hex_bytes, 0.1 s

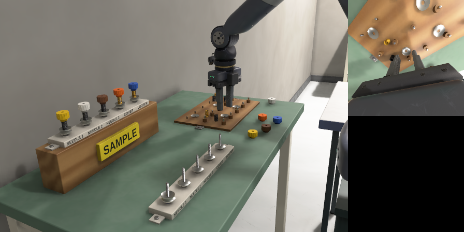R 150 359 1057, 0 100 0, 77 0 64, 34. Base. Camera 410, -2 35 94, 100 5 0

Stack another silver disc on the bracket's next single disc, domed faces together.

800800800800800800AFB800800800
